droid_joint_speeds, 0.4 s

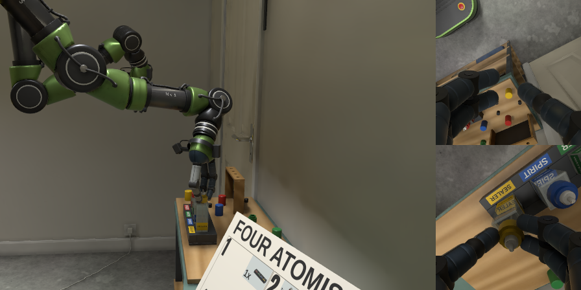R joints -18 33 50 -27 -112 -44, 587 -101 956, 0 0 -100, 51 86 0, 17, tips 0 -17 145, 12 16 146, -12 18 147. L joints 11 -3 132 -27 -96 -147, 424 341 1141, 0 0 -100, 58 82 0, 17, tips 0 18 145, 12 -17 147, -12 -16 146. Torso joints 815. Base. Camera 466 -1089 1251, 16 97 -16, 99 -15 3

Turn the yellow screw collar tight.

[0.00, 0.01, -0.01, 0.00, 0.00, 0.00, 0.81, 0.000, -0.022, 0.006, 0.000, 0.015, 0.003, 0.000, 0.025, 0.008, 0.00, 0.00, 0.00, 0.00, 0.00, 0.00, 0.86, 0.000, 0.000, 0.000, 0.000, 0.000, 0.000, 0.000, 0.000, 0.000, 0.000, 0.000, 0.000, 0.000]
